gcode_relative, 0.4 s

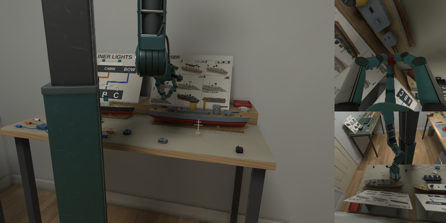R 226 356 137, 15 34 -93, -99 4 -15, 16, tips 0 -15 152, 15 9 152, -14 8 152. Base. Camera -54 -598 322, 28 92 -26, 96 -29 2

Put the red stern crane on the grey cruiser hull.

G91 G1 X-33.1 Y26.7 Z-41.6 A-17.3 B6.9 C4.7 S1.7
